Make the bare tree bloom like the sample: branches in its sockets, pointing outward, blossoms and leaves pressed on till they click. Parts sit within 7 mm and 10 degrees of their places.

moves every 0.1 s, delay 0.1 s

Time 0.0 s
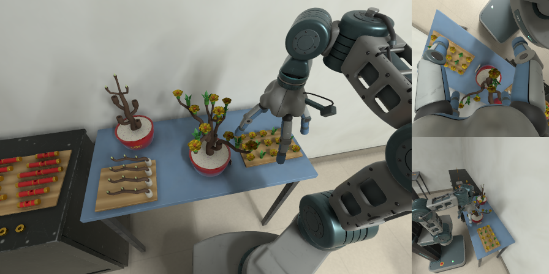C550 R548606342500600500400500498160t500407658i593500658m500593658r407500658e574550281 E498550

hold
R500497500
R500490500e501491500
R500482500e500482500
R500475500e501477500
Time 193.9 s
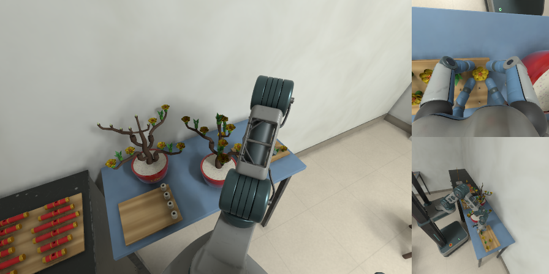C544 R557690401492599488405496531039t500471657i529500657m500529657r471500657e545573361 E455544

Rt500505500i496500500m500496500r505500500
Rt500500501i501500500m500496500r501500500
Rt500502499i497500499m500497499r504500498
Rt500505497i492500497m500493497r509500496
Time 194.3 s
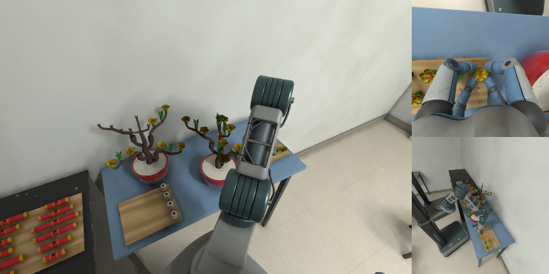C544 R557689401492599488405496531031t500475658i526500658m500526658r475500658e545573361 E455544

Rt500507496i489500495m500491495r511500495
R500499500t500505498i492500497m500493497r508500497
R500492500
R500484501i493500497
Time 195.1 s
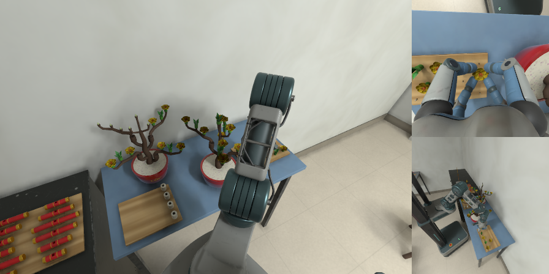C544 R557680403492599489406496534028t500477657i524500656m500524656r478500657e542569358 E455544

R486450519500510499500t500506497i490500496m500491496r510500495
R484450519500511499500
R482451519502512499500
R481451518505512499500r509500496
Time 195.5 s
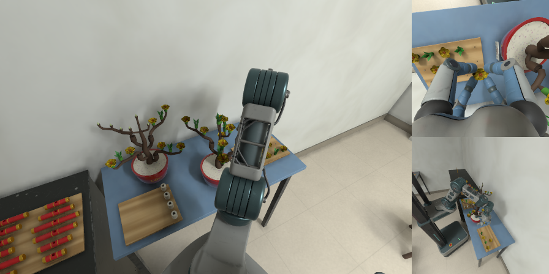C544 R551659411492599491411497546026t500478656i523500656m500523656r478500656e536565354 E455544

R477452517508512498500
R473454515509513498500
R467458511510513499500
R463461509510513500500
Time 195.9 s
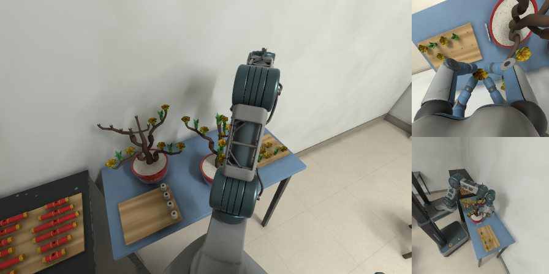C544 R542639419494600502421494561026t500478656i523500656m500523656r478500656e529560349 E455544

R458465506509513502500
R454468503508514503500
R452473500506514504500
R450476498505514505500
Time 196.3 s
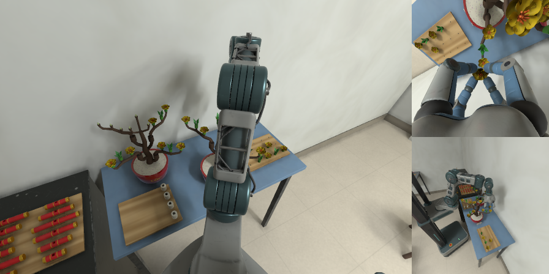C544 R525624422495598517435484574026t500478656i523500656m500523656r478500656e519555340 E455544

R448480496504513506500
R447483495503513507500
R447486493501513507500
R447488492500513508500
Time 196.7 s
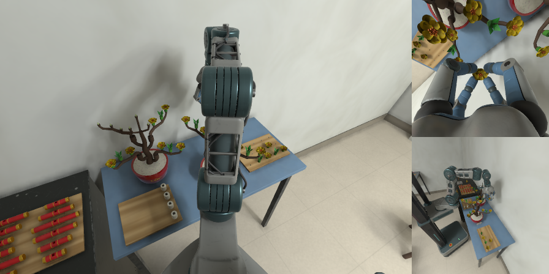C544 R503615421491596525452474584026t500478656i523500656m500523656r478500656e510553333 E455544

R446489491500513508500
R446490490500513508500
R446491490500513508500
R446493489500513508500
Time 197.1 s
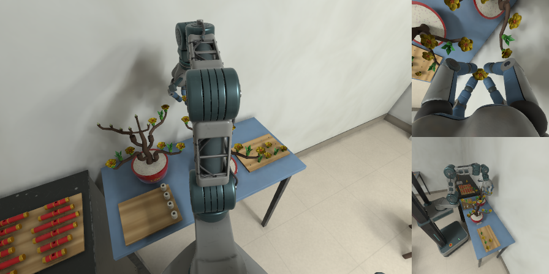C544 R480610417486595527473470591026t500478656i523500656m500523656r478500656e503553330 E455544

R446494488499512508500
R446494487499512508500
R447496487499512508500
R447497486498511508500
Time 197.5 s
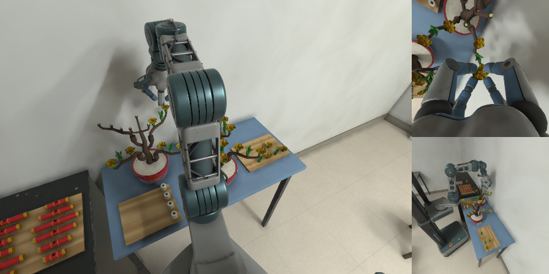C544 R457607413481594530494469595026t500478656i523500656m500523656r478500656e496553327 E455544

R446499485498511508500
R447500484498510508500e484501499
R447502483498510508500
R449503483497509507500
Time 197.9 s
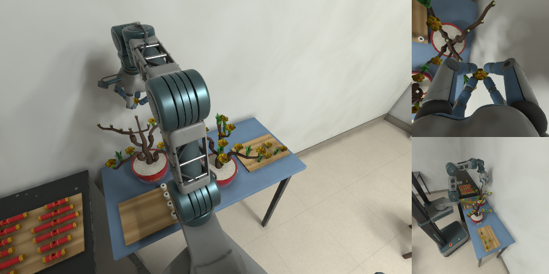C544 R434606407475592531512472595026t500478656i523500656m500523656r478500656e488553326 E455544

R452505484494508503500
R457505487490507499500
R462505491487506495500
R466506493487505493500
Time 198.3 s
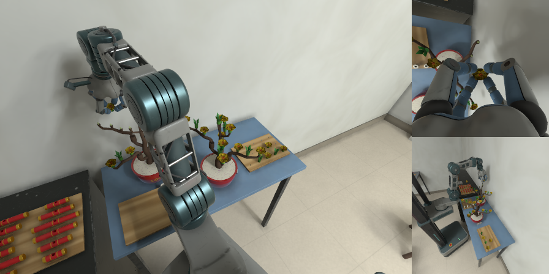C544 R413608400474593525526481595026t500478656i523500656m500523656r478500656e477555329 E455544

R476507495491503493500
R488506498495501496500
R494503504498501497500e493516522
R495503507499501497500t500505498i490499495m501491496r509499496e496523526
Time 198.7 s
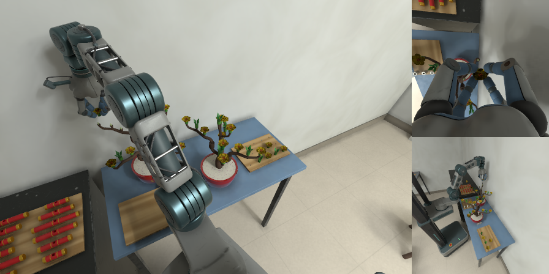C544 R403610397484598513530492595026t500478656i523500656m500523656r478500656e464562341 E455544

R493506499497500498500e496529520
R493506493496500499500e492522509
R493504492497500499500e487512503
R493503497498500499500e488506501
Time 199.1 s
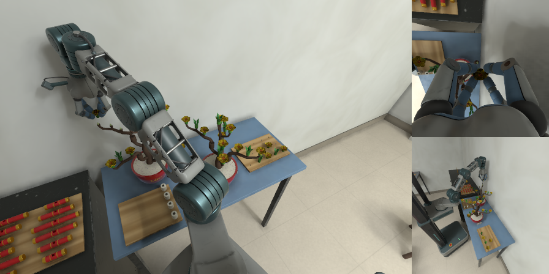C544 R401612398487599509530495595026t500478656i523500656m500523656r478500656e461573348 E455544

R496503500499500499500e494503500
hold
hold
hold
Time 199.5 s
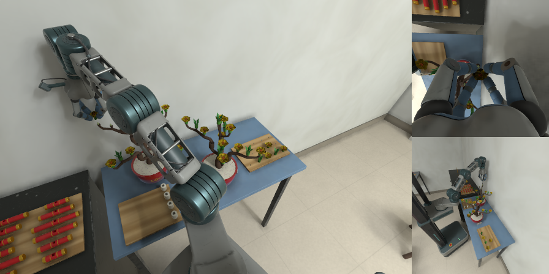C544 R399613397489599508531496595026t500478656i523500656m500523656r478500656e458574349 E455544

R500504500
R501509500i491499496m501491496r509499496
R501512500i491499496m501491496r509499496
R500511500i491499496m501491496r509499496
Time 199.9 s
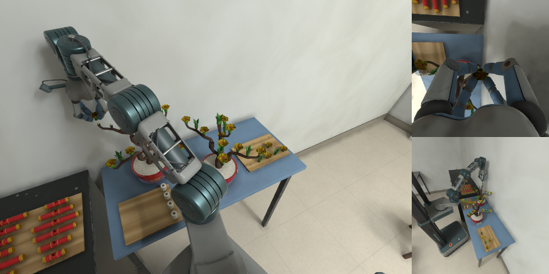C544 R399615397489599508531496595026t500478656i523500656m500523656r478500656e459574349 E455544

R500510499i490499496m501492496r509499496
R500509499i490499496m501492496r509499496
Ri490499496m501492497r509499497
Ri490499495m501491496r509499496
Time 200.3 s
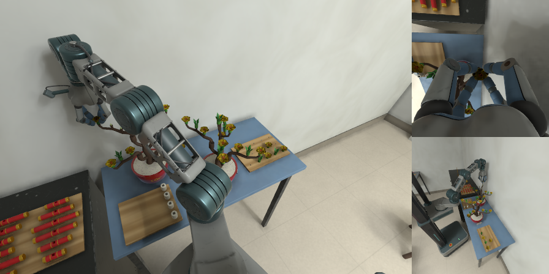C544 R399619397489599508530496595026t500478656i523500656m500523656r478500656e461575349 E455544

Ri490499495m501491496r509499496
R501501501i489499495m501490496r509499496
Ri489499495m501490496r510499496
R500503500i489499495m501490496r510499496
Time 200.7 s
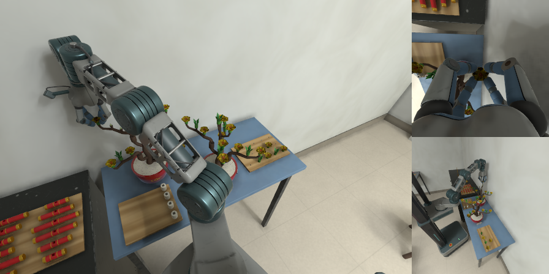C544 R399620397489599508530496595028t500477657i524500656m500524656r477500657e461575349 E455544

R501505500i488499495m501490496r510499496
R501507500i488499495m501490496r510499496
R501507501i488499495m501490496r510499496
R501508501i488499495m501490496r510499496
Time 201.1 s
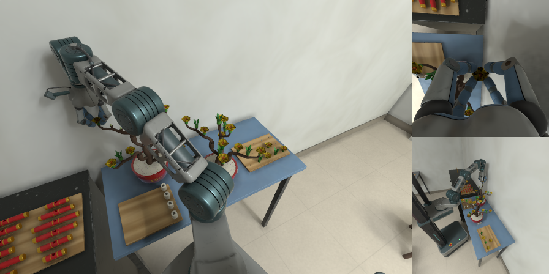C544 R399620397488599508530496595029t500477657i525500656m500524656r477500657e461576349 E455544

R501506501i488499495m501490496r510499496
R501501501i488499495m501490496r510499496
R501496501i488499495m501490496r510499496
R501495501i488499495m501490496r510499496
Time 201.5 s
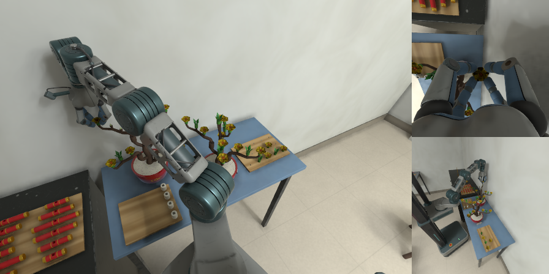C544 R399620397488599508530496595029t500476657i525500657m500524656r477500657e461576349 E455544

Ri488499495m501490496r510499496
Ri488499495m501490496r510499496
Ri488499495m501490495r510499495
Ri488499495m501490495r510499495
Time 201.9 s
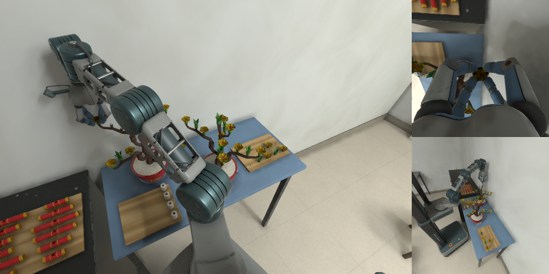C544 R399619397489599508531496595029t500476657i525500656m500525657r477500657e460575349 E455544

R500502500i488499495m501490495r511499495
R499504500t500505498i491499496m501492497r508499497
R500503500t500502499i497500499m500497499r503500499
Rt500499500i501500500m500501500r499500500
Rt500497500i503500500m500503500r496500500
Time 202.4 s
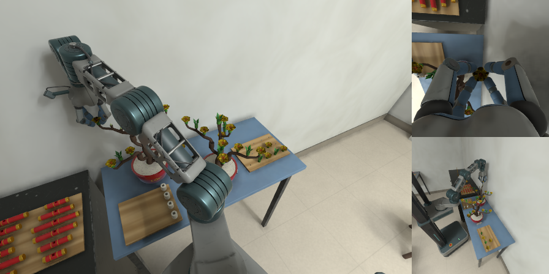C544 R399620397489599508530496595030t500476657i525500657m500525656r477500657e460575349 E455544

Rt500497500i503500500m500504500r496500500
hold
Rm500501500
Rt500499500
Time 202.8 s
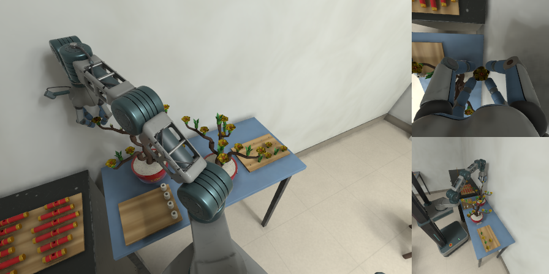C544 R399620397489599508530496595037t500473657i529500657m500529657r473500657e461575349 E455544

R500498500501500500500m500499500
R500488500503500503500
R502477499506500506500
R517473500509498509500t500499500m500501500r498500500e541471483
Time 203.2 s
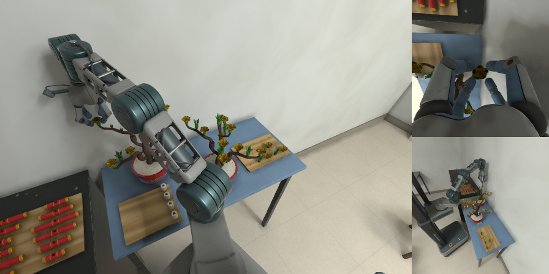C544 R399617397486598511531494595037t500472657i529500657m500528657r472500657e462573348 E455544

R532476500511496510500t500498500e561467479
R542481503512495511500m500502501
R544486505513494510500i501500501
R546490507511492504500
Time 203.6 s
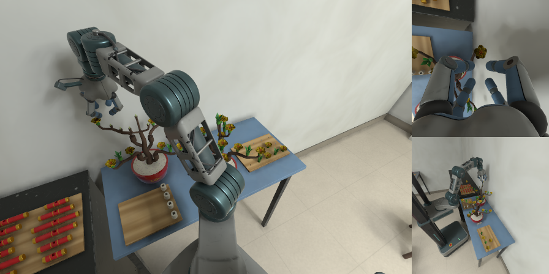C544 R412608398471592526527482595040t500470657i529500657m500529657r471500657e483561339 E455544

R550491509507491497500t500499500i499500500
R552492512504491493500t500503499i494500498m500495498r505500499
R553493513503491491500t500499501i499500500m500499500r499500501
R554494512503491491500t500502500i496500499m500496499r503500499
